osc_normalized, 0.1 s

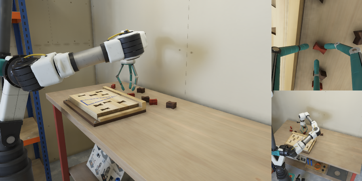R 625 -162 914, 0 0 -100, 88 -47 0, 49, tips 0 -31 199, 27 15 200, -27 15 199. Base. Camera -182 -1017 1215, 69 68 -26, 70 -71 -2

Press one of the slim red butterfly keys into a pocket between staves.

[0.000, 0.000, 0.000, 0.003, 0.003, 0.000, 0.43, 0.000, 0.000, 0.000, 0.000, 0.000, 0.000, 0.000, 0.000, 0.000, 0.000, 0.000, 0.000]
